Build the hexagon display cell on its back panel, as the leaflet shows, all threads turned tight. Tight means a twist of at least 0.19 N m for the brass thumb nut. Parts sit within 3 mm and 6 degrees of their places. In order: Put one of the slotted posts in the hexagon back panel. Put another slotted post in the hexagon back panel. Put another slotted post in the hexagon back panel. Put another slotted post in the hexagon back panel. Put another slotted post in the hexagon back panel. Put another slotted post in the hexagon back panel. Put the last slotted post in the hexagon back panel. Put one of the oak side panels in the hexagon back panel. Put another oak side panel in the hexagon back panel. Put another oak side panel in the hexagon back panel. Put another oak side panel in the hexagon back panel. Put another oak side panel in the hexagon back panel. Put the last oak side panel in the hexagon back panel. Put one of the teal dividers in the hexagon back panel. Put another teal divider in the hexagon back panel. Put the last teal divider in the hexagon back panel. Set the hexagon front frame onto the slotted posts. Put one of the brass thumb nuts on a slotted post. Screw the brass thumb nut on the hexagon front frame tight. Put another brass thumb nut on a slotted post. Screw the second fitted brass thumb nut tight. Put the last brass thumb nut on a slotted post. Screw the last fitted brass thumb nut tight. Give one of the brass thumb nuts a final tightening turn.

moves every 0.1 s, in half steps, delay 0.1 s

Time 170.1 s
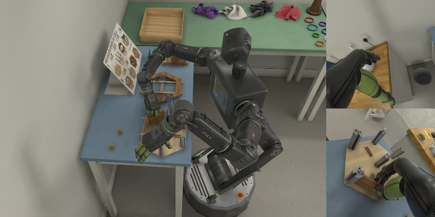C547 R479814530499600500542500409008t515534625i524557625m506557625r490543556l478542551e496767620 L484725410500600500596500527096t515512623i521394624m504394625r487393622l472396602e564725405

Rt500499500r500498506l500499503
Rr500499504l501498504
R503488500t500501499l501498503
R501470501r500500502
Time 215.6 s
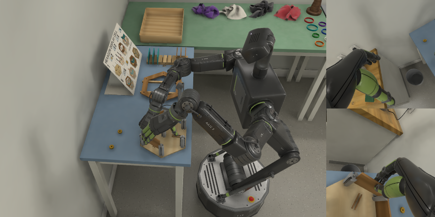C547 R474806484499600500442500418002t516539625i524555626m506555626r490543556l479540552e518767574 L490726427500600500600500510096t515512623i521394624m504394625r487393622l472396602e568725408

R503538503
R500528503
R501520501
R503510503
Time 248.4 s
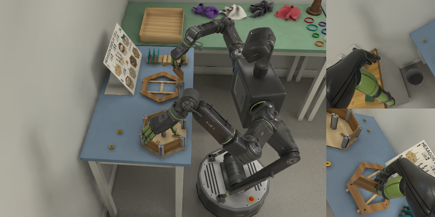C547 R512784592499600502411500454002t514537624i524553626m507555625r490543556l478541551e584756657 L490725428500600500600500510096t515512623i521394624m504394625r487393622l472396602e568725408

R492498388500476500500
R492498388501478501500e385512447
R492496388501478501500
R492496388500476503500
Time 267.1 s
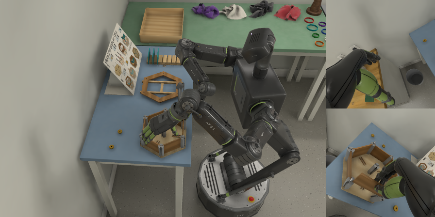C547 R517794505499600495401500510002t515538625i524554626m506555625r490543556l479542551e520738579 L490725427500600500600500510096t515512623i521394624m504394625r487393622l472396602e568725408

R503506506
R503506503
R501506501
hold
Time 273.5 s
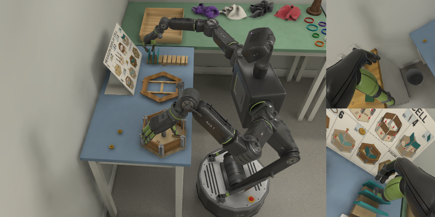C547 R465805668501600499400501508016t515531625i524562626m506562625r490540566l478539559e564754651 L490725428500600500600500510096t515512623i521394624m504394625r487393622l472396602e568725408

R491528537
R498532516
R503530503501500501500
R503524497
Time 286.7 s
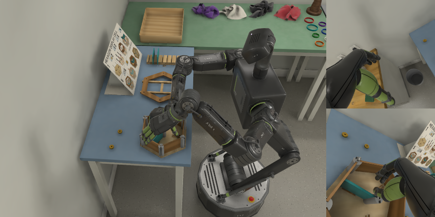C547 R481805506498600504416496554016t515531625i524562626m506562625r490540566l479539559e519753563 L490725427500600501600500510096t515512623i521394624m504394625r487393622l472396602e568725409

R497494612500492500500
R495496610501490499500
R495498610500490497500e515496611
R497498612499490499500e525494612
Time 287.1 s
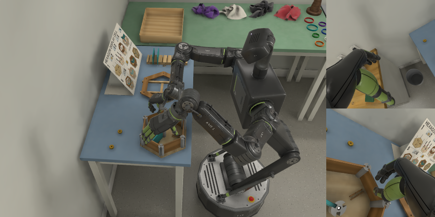C547 R480804533499600503412497548016t515531625i524562626m506562625r490540566l478539559e519751595 L490725428500600500600500510096t515512623i521394624m504394625r487393622l472396602e568725409

R497498612500490500500e532498605
R497498612501492499500e541498602
R495498610499492499500e549500600
R495498610499490499500
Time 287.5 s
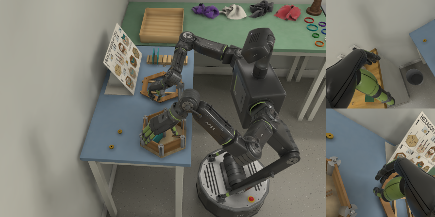C547 R479804554499600503409498542016t515531625i524562626m506562625r490540566l478539559e525750613 L490726428500600500600500510096t515512623i521394624m504394625r487393622l472396602e569725408

R495498613500490500500
R495498610500492500500
R495498610500492500500e570508575
R495498610500490500500e571504565
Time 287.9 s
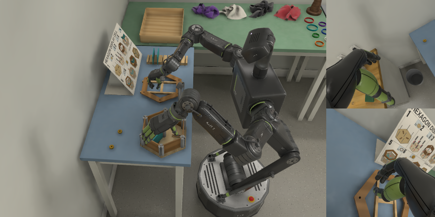C547 R477804578499600502407499536016t515531625i524562626m506562625r490540566l478539559e539752633 L490725428500600500600500510096t515512623i521394624m504394625r487393622l472396602e568725408

R495498610500490500500e573504558
R497500609499492499500
R495496610500492500500
R495498610500492500500
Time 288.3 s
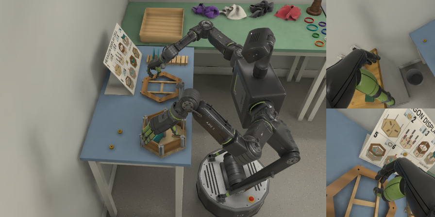C547 R476805602500600501404500529016t515531625i524562626m506562625r490540566l478539559e555753646 L490725428500600500600500510096t515512623i521394624m504394625r487393622l472396602e568725408

R495496610500490500500
R497498609500490500500
R497498609500490500500
R497498609500492500500
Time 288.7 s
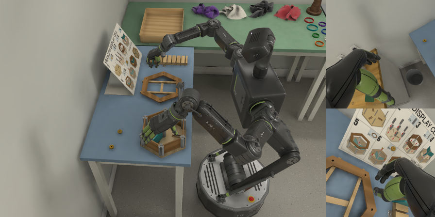C547 R474805626500600501402500522016t515531625i524562626m506562625r490540566l478539559e567755652 L490725428500600500600500510096t515512623i521394624m504394625r487393622l472396602e568725408

R495496607500492500500
R495496607500490500500
R495498610500490500500
R495500607500490500500e493496496
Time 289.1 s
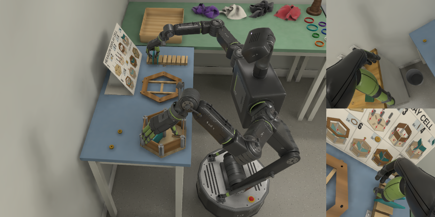C547 R473805653501600500401501514016t515531625i524562626m506562625r490540566l478539559e572757654 L490725428500600500600500510096t515512623i521394624m504394625r487393622l472396602e568725409

R496502602501492501500e482496493
R497508586501492501500e480500491
R499520565e478504491
R499526540501496501500
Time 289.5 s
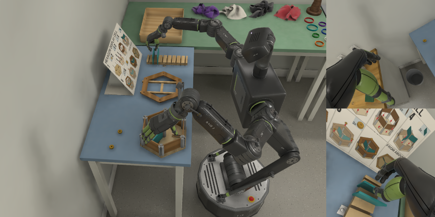C547 R471806671501600499400501509016t515531625i524562626m506562625r490540566l478539559e569756653 L490725428500600500600500510096t515512623i521394624m504394625r487393622l472396602e568725408

R501532516
R503532500
R503526497
R503518497
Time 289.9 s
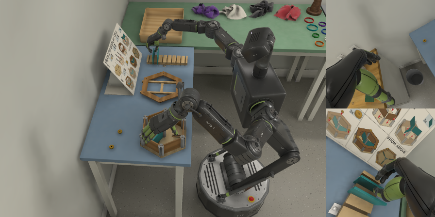C547 R471814675500600500400500507016t515531625i524562626m506562625r490540566l478539559e567758652 L490725428500600500600500510096t515512623i521394624m504394625r487393622l472396602e568725408

R501514499
R501508499
hold
hold
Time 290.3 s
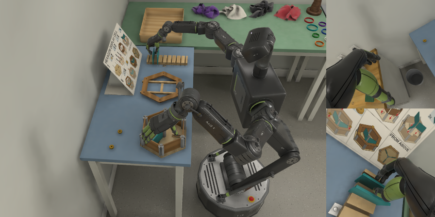C547 R471817675500600500400500508016t515531625i524562626m506562625r490540566l478539559e567759652 L490725428500600500600500510096t515512623i521394624m504394625r487393622l472396602e568725408

hold
hold
R503496497
R503496494
R503496494
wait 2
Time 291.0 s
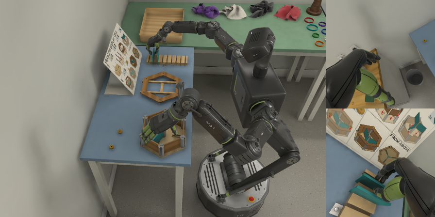C547 R471817674500600500400500508016t515531625i524562626m506562625r490540566l478539559e567759652 L490725428500600500600500510096t515512623i521394624m504394625r487393622l472396602e568725408

Rt500506500i500494500m500495500
R503494497
Rt500506500i500493500m500495500
R501496499t500505500i500493500m500495500
Rt500505500i500494500m500495500
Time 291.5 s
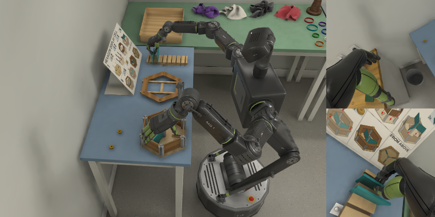C547 R471817674500600500400500508005t515537625i524556626m506557626r490540566l478539559e567759652 L490725428500600500600500510096t515512623i521394624m504394625r487393622l472396602e568725408

Rt500501500i499499499m500497500
Rt500507498i498495498m500498499
R501496499t501512495i498494497m499497497r500500497l501500498
R503478500t501513495i499496498
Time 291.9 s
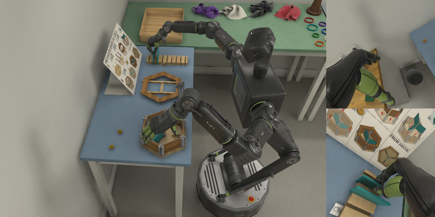C547 R471816674500600500400500508003t515536626i524553626m507554626r490540566l478539559e567759652 L490725428500600500600500510096t515512623i521394624m504394625r487393622l472396602e568725408

R504456499500502500500t501512496m500498499r500500497l501500497
R504434496r500500497
R503418489500498500500r500500497l500500498
R503408472500496500500r500500497l500500498
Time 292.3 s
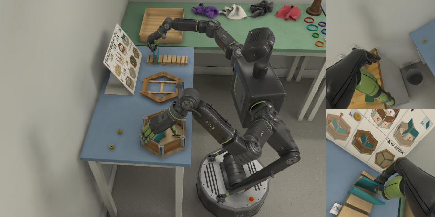C547 R471809674500600500400500509002t514536625i523551626m506555625r490540562l479539556e568757653 L490725428500600500600500510096t515512623i521394624m504394625r487393622l472396602e568725408

R505408451500496500500
R507424429500494500500t503512497i500498499m499496498r500501497l500501498
R510444412500492500500
R510466401501490499500r500501498l500501498
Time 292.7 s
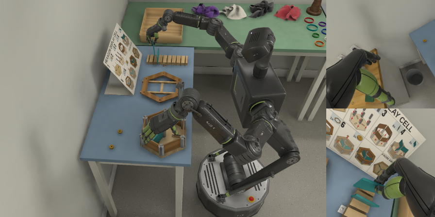C547 R472791664500600500400500505002t514536625i523551626m506555626r490540559l479540554e570754653 L490725428500600500600500510096t515512623i521394624m504394625r487393622l472396602e568725408

R510480395501490499500e508494500
R510490393500490500500r499501499l500501498e503492500
R510496393500488500500
R510498393500488500500
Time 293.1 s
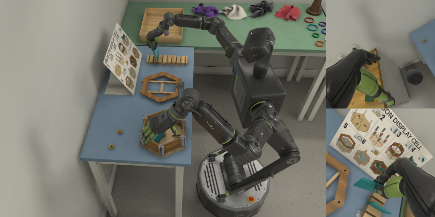C547 R474786642500600501400500498002t514536625i524551626m506555625r490541557l478541552e572753654 L490725428500600500600500510096t515512623i521394624m504394625r487393622l472396602e568725408

R510498393500490500500t504512496r500501499
R510496393500490500500
R510496393500488500500
R510498393500488500500e465486484
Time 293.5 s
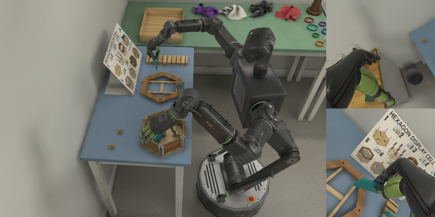C547 R476786619500600502401500490002t514536625i524551626m506555625r490542556l478542551e568752653 L490725428500600500600500510096t515512623i521394624m504394625r487393622l472396602e568725408

R510498393500490500500e462480481
R513496393500490500500
R512498394500490500500
R510498393500490500500
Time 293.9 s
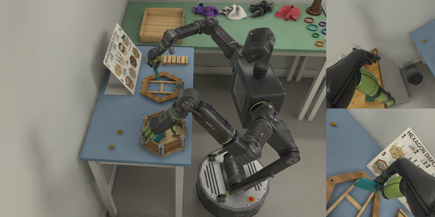C547 R478786596500600502402500482002t514536625i524551626m506555625r490542556l478542551e560749649 L490725428500600500600500510096t515512623i521394624m504394625r487393622l472396602e568725408

R510498393501488501500
R512498394501488501500
R510496395500490500500e443478450
R512496394500490500500e443476444
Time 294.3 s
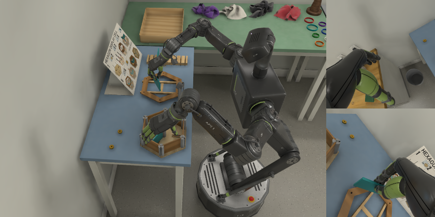C547 R480786573499600503404500474002t514536625i524551626m506555625r490542556l478542551e548746640 L490725428500600500600500510096t515512623i521394624m504394625r487393622l472396602e568725408

R512496394500490500500e443480438
R512500394500490500500e444486434
R510500395500490500500e447488428
R512500397500490500500e452488424
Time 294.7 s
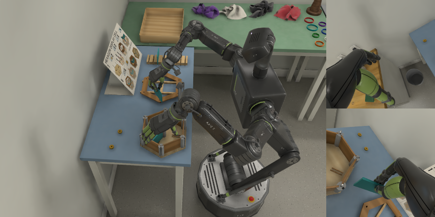C547 R482786549499600504406500466002t514536625i524551626m506555625r490542556l478542551e536742627 L490725428500600500600500510096t515512623i521394624m504394625r487393622l472396602e569725408

R510498398501490501500e456488420
R510500407501490501500e462494423
R508506420500492500500e470498432
R508516442499494501500
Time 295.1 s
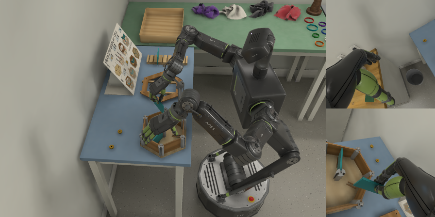C547 R484786527499600505409501459002t514536625i524551626m506555625r490542556l478542551e526739610 L490725427500600500600500510096t515512623i521394624m504394625r487393622l472396602e568725408

R505524465499496501500
R503524486
R501520499
R503512503
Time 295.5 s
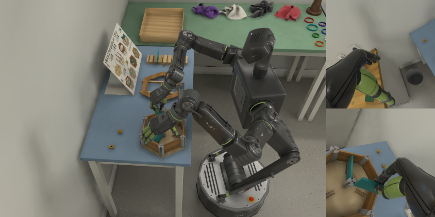C547 R485791517498600505410501457002t514536625i524551626m506555625r490542556l478542551e523741602 L490726427500600500600500510096t515512623i521394624m504394625r487393622l472396602e568725408

hold
hold
hold
hold
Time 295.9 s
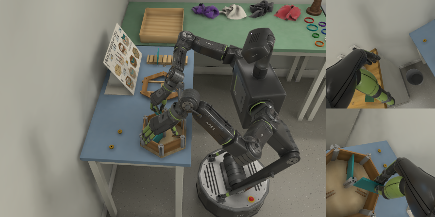C547 R485793517498600505410501457002t514536625i524551626m506555625r490542556l478542551e523742602 L490725428500600500600500510096t515512623i521394624m504394625r487393622l472396602e569725408

hold
R501498507
hold
R501498504t505513496i500499499r500501500
hold
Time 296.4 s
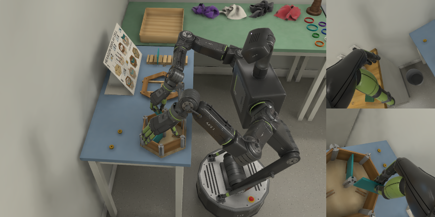C547 R484793518498600505410500457002t514536625i524551626m506555625r490542556l478542551e523742603 L490725427500600500600500510096t515512623i521394624m504394625r487393622l472396602e569725408

hold
Rt503510497l501500501
hold
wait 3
Rt502509498i500499500
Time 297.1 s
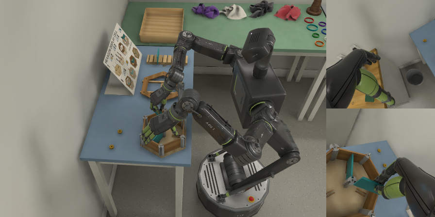C547 R484793518498600505410500457002t515536625i524552626m506555625r490543556l479542551e523742603 L490725427500600500600500510096t515512623i521394624m504394625r487393622l472396602e569725408

hold
hold
hold
R500500503501504501500
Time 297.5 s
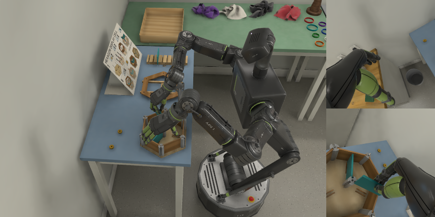C547 R484793518498600505410500457002t515537625i525554627m506555625r490543556l479542551e523742603 L490725427500600500600500510096t515512623i521394624m504394625r487393622l472396602e569725408

R500504503499510504500
R500506503499512504500
R500504503499510504500
R501504501500506503500
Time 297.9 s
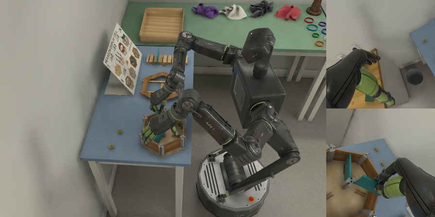C547 R484794518496600505407498463002t515537625i525554627m506555625r490543556l479542551e522742602 L490725427500600500600500510096t515512623i521394624m504394625r487393622l472396602e569725408

R503508503
R504508501500502500500
R504504499
R503504497
